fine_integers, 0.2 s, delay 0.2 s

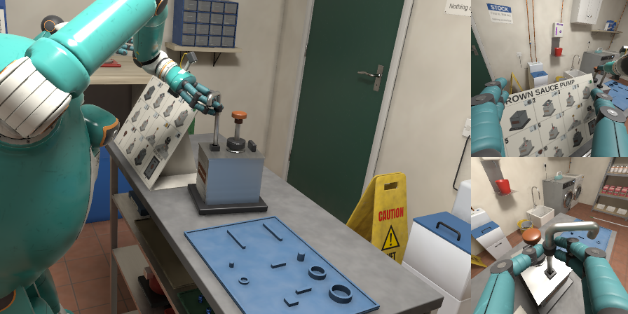R 449 27 272, 62 -66 -42, -72 -69 2, 14, tips 0 -16 145, 12 16 147, -12 14 146. L 302 429 350, 90 -39 -17, -40 -92 -1, 126, tips 0 75 145, 12 -74 147, -12 -74 147. Base. Camera 36 -1004 559, 40 85 -35, 92 -39 10
44949,2744,27192,21524,-8951,13580,1409,0,-1631,14491,1151,1560,14680,-1151,1415,14606,30192,42885,34982,21789,-4693,18353,12610,0,7512,14546,1151,-7409,14653,-1152,-7409,14653,0,0,0

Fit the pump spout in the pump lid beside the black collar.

44963,2744,26448,21527,-8934,13566,7,0,826,13239,1151,-496,13729,-1152,-334,13805,30184,42884,34987,21788,-4696,18354,12610,0,7515,14544,1152,-7410,14652,-1152,-7410,14652,-12,2,-1
